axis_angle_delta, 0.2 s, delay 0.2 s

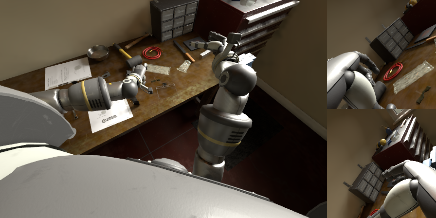R 560 -4 366, 55 82 -13, 82 -56 -9, 81, tips 13 -10 103, 18 89 104, 3 90 105, -11 90 102, -24 88 86. L 581 227 129, 52 3 -85, -85 -10 -52, 38, tips 12 -4 96, 12 -74 97, 5 -36 62, -8 -34 56, -18 -33 50. Camera 149 17 599, 48 13 -87, 26 -97 0

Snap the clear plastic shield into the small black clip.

done
